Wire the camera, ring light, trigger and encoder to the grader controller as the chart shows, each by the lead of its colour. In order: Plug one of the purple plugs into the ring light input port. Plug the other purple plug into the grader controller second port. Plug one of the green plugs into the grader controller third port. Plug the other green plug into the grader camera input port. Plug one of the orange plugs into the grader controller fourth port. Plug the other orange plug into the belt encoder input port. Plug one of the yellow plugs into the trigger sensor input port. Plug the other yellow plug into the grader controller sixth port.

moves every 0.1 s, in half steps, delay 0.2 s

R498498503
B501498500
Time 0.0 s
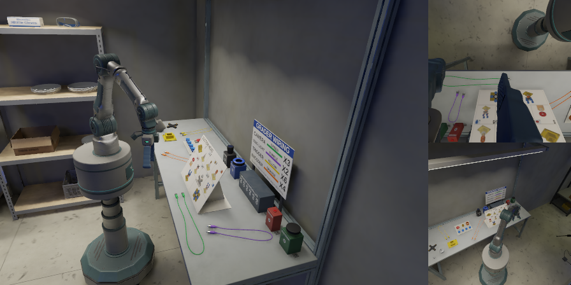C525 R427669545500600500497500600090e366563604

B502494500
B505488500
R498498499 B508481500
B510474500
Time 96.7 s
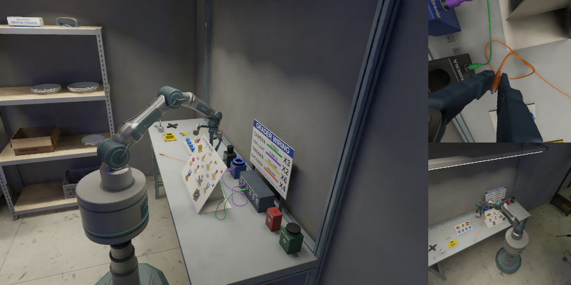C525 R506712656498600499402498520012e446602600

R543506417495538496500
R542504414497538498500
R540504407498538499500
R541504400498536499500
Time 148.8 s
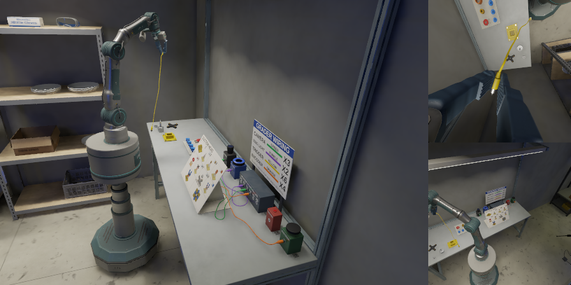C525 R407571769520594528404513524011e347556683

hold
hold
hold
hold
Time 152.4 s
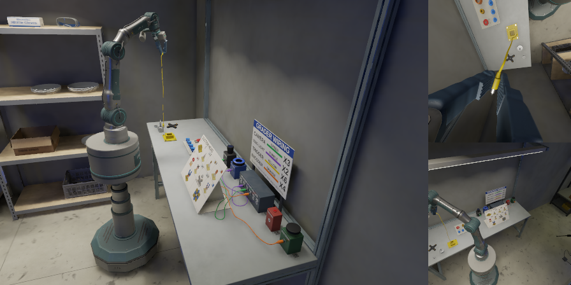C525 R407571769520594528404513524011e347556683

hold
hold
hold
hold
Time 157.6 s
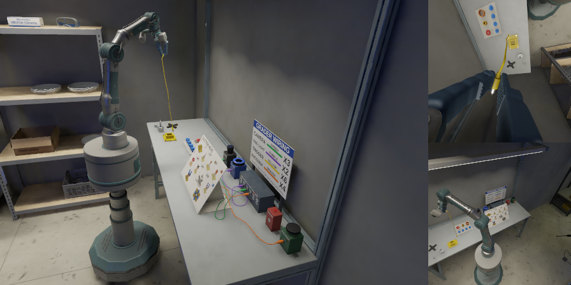C525 R412571745520594528404513524011e352556662

B512437500
B513434500
B513431499
B513429499
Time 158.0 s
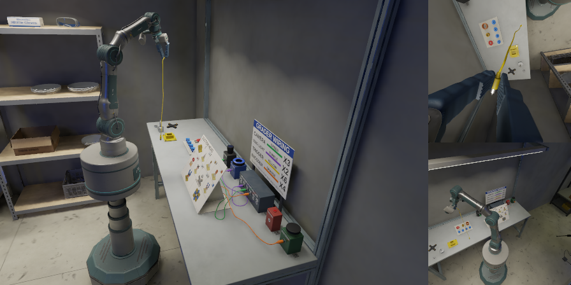C525 R418571720520594528404513524011e358556638

B514427500
B515425500
B515424500
B515424499
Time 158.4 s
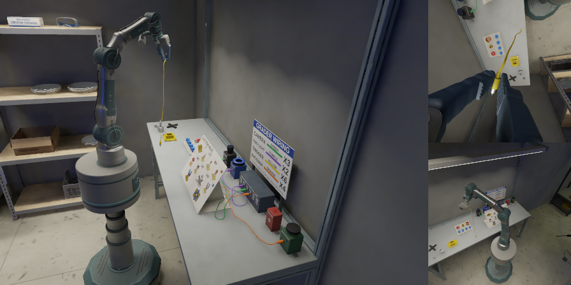C525 R425571691520594528404513524011e364556609

B515424499
B514425500
B514426500
B514428500
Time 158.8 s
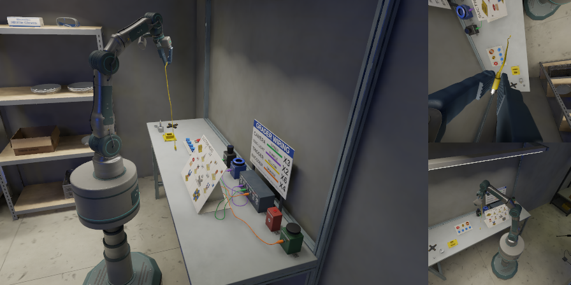C525 R433571660520594528404513524011e372556578

B514430499
B513433500
B512437500
B511441500
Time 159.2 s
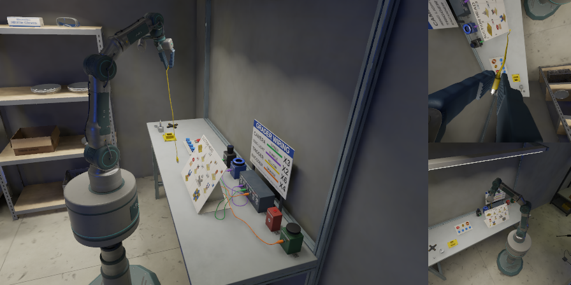C525 R440571630520594528404513524011e379556548

B510445499
B510449499
B509454500
B508460500
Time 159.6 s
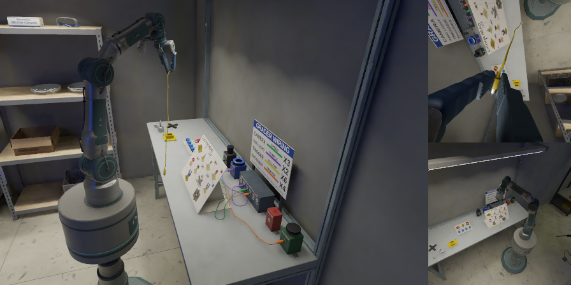C525 R445571606520594528404513524011e384556524

B507465500
B506471500
B504477500
B503484500
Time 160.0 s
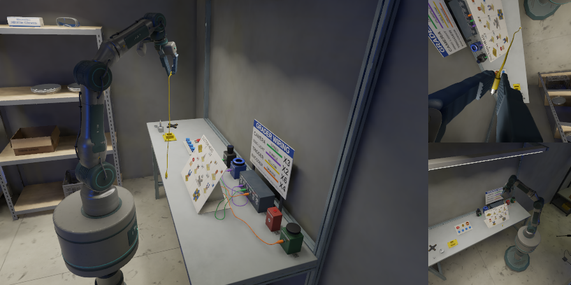C525 R449571590520594528404513524011e389556506

B502490500
hold
hold
hold
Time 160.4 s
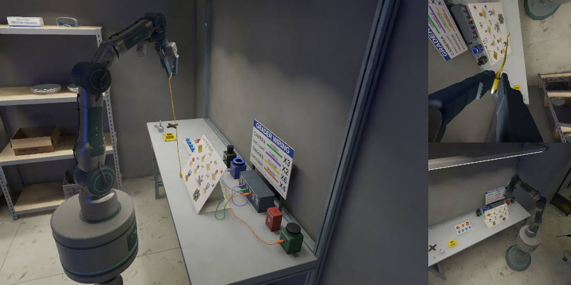C525 R451571584520594528404513524011e390556499

hold
hold
hold
hold
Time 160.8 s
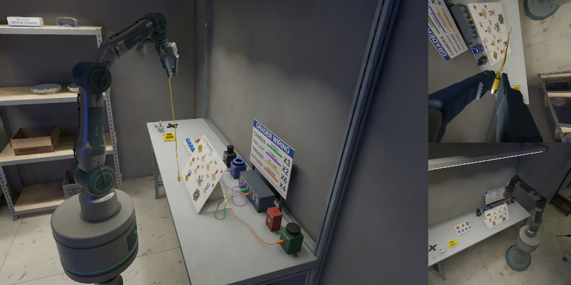C525 R451571584520594528404513524011e390556499

R498498493
R500498490500502500500
R502496484502504501500
R504496478502506501500
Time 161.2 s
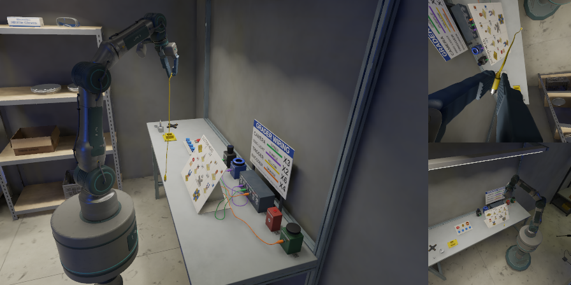C525 R451571584520594528404513525011e390556499

R506496469502506501500
R510498462502508501500
R513498454502510501500
R515496448500512503500
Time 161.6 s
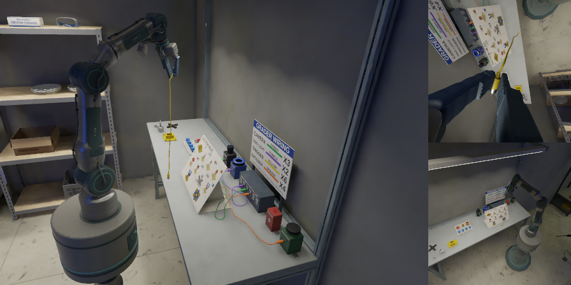C525 R452571579520594528405512528011e389556497

R520496442500514503500
R523498435500516503500
R527498427499518502500
R532496421499520502500
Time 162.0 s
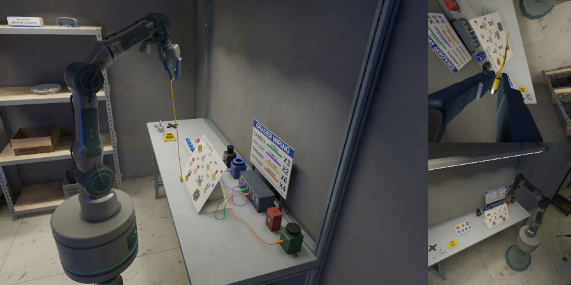C525 R457571569520594528407509537011e387555492

R540496414497524500500
R546498409497526500500
R553498407496526499500
R560500405494528498500
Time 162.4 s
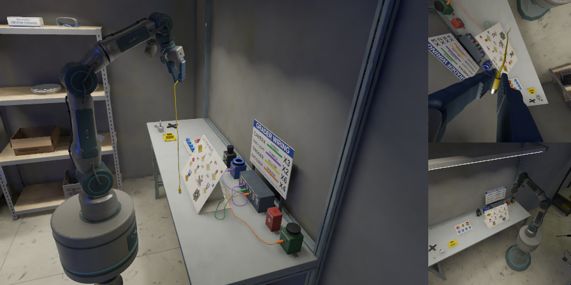C525 R464571553523594524414508550011e383555488

R564506405492528494500
R566512407491530493500
R568518411494528495500
R568526416498528496500
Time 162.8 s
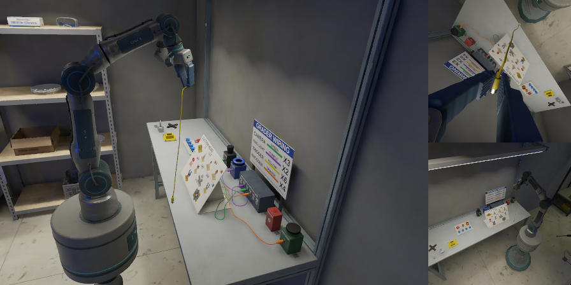C525 R477572533528595517425511566011e383555488

R570536420498528496500
R566544422499528494500
R564552425501528496500
R561556426501528496500
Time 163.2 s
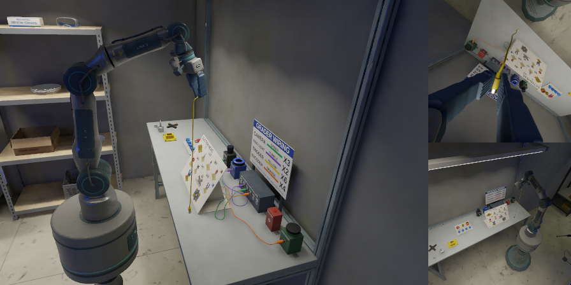C525 R491578516532594509440513579011e386555489

R561560426501528496500
R556562425502528497500
R551566426502526497500
R547566425501524496500
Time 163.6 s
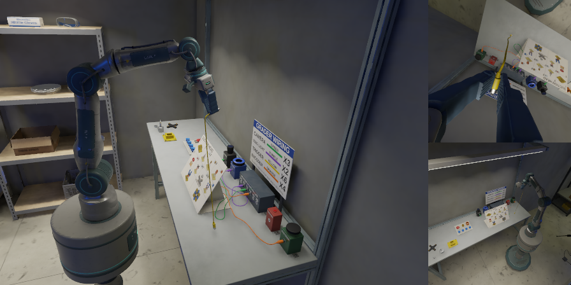C525 R504590501535593504457512590011e390555489

R544566425498518496500
R541568425495508496500
R541570425492502497500
R542572427492502497500
